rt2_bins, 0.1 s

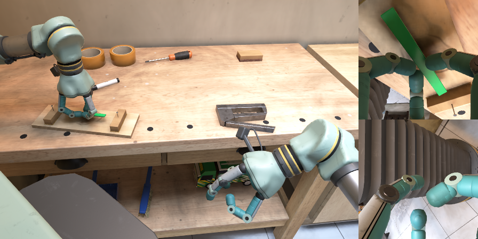R 383 -94 52, -58 58 -57, 40 -41 -82, 10, tips 0 0 147, 17 9 109, -17 10 108. L 382 355 34, 0 0 -100, 85 52 -1, 10, tips 0 18 134, 9 -7 131, -7 -7 131. Camera 84 -230 527, 60 47 -64, 63 -78 2

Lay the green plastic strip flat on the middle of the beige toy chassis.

0 128 128 128 128 128 128 238 128 128 128 128 128 128 128 128 128 128 128 125 128 128 128 255 128 128 128 128 128 128 128 128 128
